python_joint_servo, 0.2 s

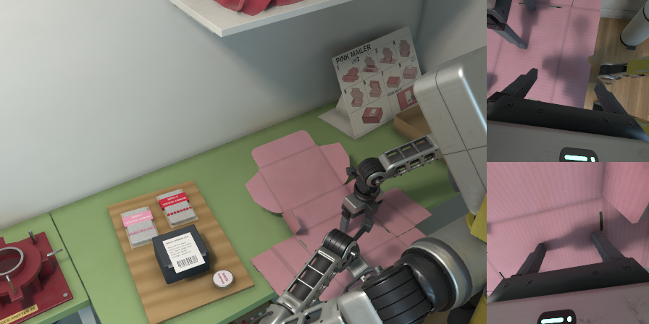R joints 83 29 -107 97 -105 68 71, 448 -104 16, 11 0 -99, 2 -100 0, 89. L joints 31 38 -61 128 -134 69 -21, 320 14 42, 18 -54 -82, -98 -1 -21, 110. Torso joints 407. Base. Camera -254 689 1060, 67 -40 -63, -52 -85 -2
right.servo_j([1.449, 0.513, -1.873, 1.693, -1.837, 1.192, 1.239])
right.gripper.move(0.089)
left.servo_j([0.538, 0.663, -1.071, 2.238, -2.341, 1.210, -0.360])
left.gripper.move(0.110)
torso.move(0.407)
base.move(0.000, 0.000, 0.000)

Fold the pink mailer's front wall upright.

right.servo_j([1.434, 0.499, -1.887, 1.676, -1.853, 1.186, 1.248])
right.gripper.move(0.090)
left.servo_j([0.483, 0.594, -1.132, 2.161, -2.516, 1.143, -0.359])
